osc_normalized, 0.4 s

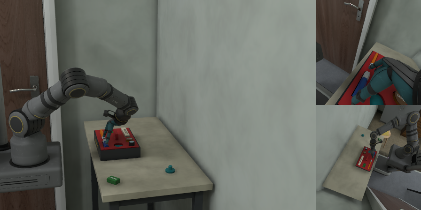R 370 158 78, -40 -3 -92, 0 100 -4, 56, tips 13 -8 104, 13 84 105, 5 36 59. Base. Camera 176 -1486 703, 24 93 -28, 97 -25 1

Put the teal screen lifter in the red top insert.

[0.007, -0.002, 0.004, 0.000, 0.000, 0.000, -0.38, 0.002, 0.008, 0.002, -0.004, -0.005, -0.005, 0.000, 0.003, 0.009, 0.000, 0.000, 0.000]
